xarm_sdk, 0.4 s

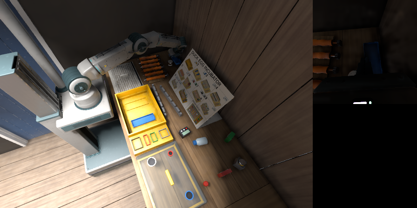R 748 270 46, -1 50 -87, 100 2 0, 2. Base. Camera 246 -647 881, 20 51 -83, 93 -37 0
arm.set_servo_cartesian([747.8, 269.8, 45.6, 179.8, -29.9, 91.4])
arm.set_gripper_position(13)
base.move(0.0, 0.0, 0.0)

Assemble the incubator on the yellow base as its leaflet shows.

arm.set_servo_cartesian([716.2, 243.9, 144.6, 178.3, -25.4, 103.6])
arm.set_gripper_position(1)
